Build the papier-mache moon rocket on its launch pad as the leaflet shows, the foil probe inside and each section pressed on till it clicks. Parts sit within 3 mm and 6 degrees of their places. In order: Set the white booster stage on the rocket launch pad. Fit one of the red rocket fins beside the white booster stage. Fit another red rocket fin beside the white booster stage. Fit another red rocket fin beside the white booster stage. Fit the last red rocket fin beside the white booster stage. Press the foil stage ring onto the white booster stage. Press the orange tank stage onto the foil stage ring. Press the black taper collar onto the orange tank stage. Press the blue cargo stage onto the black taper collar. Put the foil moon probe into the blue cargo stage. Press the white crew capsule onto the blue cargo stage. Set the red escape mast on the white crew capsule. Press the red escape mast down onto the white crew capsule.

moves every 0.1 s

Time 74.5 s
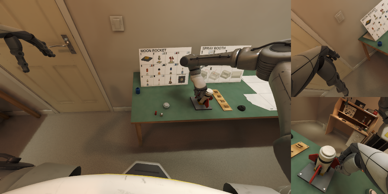C550 R591623357519598494511492401000t517543634i526560635m507558636r489546561e605538316 L390552344500600500490500400104t509510633i525388635m507387635r489387631e347555260

Rt502517494
R501500498t502517494
Rt502517494
Rt502517494
R501503499t502517494
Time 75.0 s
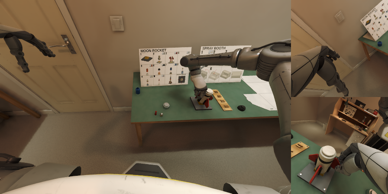C550 R591624357519598494511492401000t517543635i525560635m507558636r489546561e605538315 L390552344500600500490500400104t509510633i525388635m507387635r489387631e347555260

R500507499t502517494
R500511499t502517494
R500514499t502517494
R501513498500500499500t502517494
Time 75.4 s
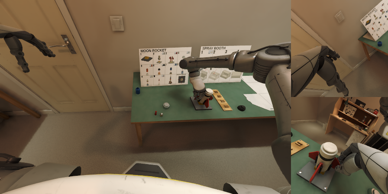C550 R590628357519598494511491401000t517543635i525560635m507558636r489546561e605541316 L390552344500600500490500400104t509510633i525388635m507387635r489387631e347555260

R501512498t502517494
R500508498t502517494
Rt502517493e495501503
R501500499t502518493
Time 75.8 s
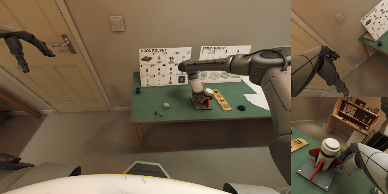C550 R590632357520598493511491401000t517543635i525559635m507558636r489546561e604543317 L390553344500600500490500400104t509510633i525388635m507387635r489387631e347555260

Rt502518493
Rt502517494
Rt502517494
Rt501511496i499495498m499494497
R501499499t500503499i500499499m500499499
Rt500499500i500501500m500501500
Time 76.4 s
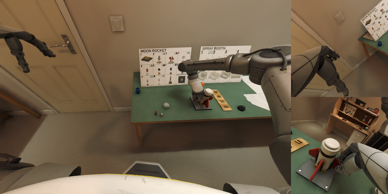C550 R590632357520598493511491401002t517542635i526560635m507559636r489546561e604543317 L390553344500600500490500400104t509510633i525388635m507387635r489387631e347555260

R501499499
R500497499i500501500m500501500
R498493498t500499500i500501500m500501500
R494487498t499497500i500504500m500504500
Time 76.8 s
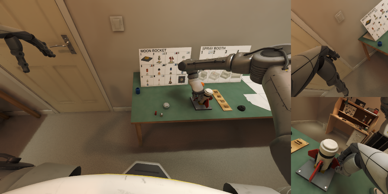C550 R590630357520598493511491401005t517540635i526562635m507561636r489546561e604542317 L390553344500600500490500400104t509510633i525388635m507387635r489387631e346555259

R488479497501501500500t499492499i500507500m500507499r500499504
R481476497501503501500t499491499i500509500m500509499r500499506
R472480496501506502500t498490500i500510500m500510500r500499506
R463489496501511504500t498490500i500511500m500511500r500499505e488496506
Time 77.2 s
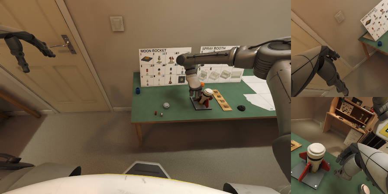C550 R580622356518598494505493400026t515530634i526573635m507572635r489545567e603537317 L390553344500600500490500400104t509510633i525388635m507387635r489387631e347555260

R454498496502515506500t498489500i500511500m500511500r500498505e486499507
R449505496502519507500t498489500i500511500m500511500e486503507
R447508495503520507500t498489500i500511500m500511500
R447509495504520507500t499492500
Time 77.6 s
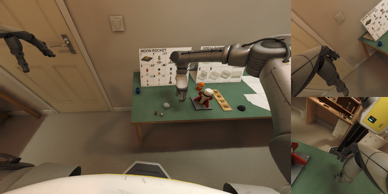C550 R557624355509599495478496402054t513516634i526587635m507586635r489543571e598537319 L390553344500600500490500400104t509510633i525388635m507387635r489387631e347554259

R448509494505520507500i500503500e494507504
R452510495505518506500e493506504
R462513496504514505500e495507502
R475514497503510504500
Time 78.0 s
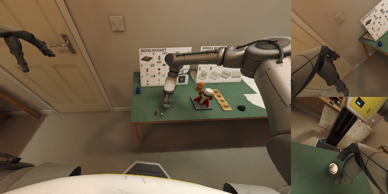C550 R539628354502600499457500410059t512513634i526589635m507588635r489543571e596539320 L390552344500600500490500400104t509510633i525388635m507387635r489387631e347554260

R488513498502506503500
R496510498
hold
hold
